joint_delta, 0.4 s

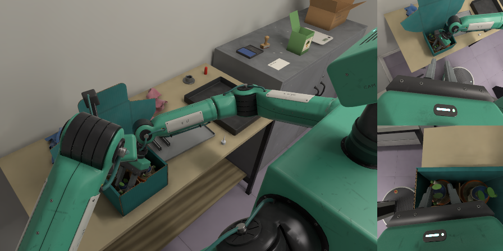R joints 70 0 -90 67 -85 54 -42, 578 220 92, -12 56 -82, 98 20 -1, 39. L joints 49 67 -8 138 -85 98 26, 430 297 433, 47 -33 -82, -56 -83 1, 22. Torso joints 695. Base. Camera 31 467 906, 52 -52 -68, -68 -74 4

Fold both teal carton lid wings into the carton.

R504501501504501503504500 B500500500
